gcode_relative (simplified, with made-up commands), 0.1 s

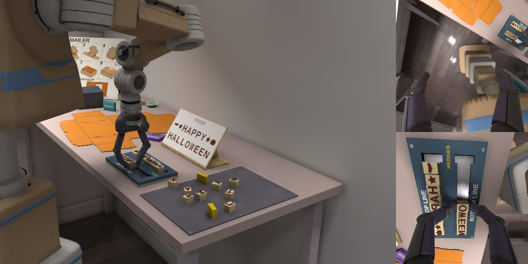R 338 -143 28, -2 1 -100, -87 49 2, 21, tips 0 -18 145, 0 20 147. L 282 204 368, 0 0 -100, 0 -100 0, 126, tips 0 75 146, 0 -74 147. Base. Camera -636 -821 515, 85 41 -32, 44 -90 1

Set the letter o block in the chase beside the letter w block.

T1 G91 G1 X0.1 Y0.2 Z6.9 A0.0 B0.0 C0.0 S37.2
T1 M100 (thumb) 0.0 -2.6 -0.1
T1 M100 (index) 0.0 1.0 -0.1
T2 G91 G1 X0.4 Y0.0 Z-0.1
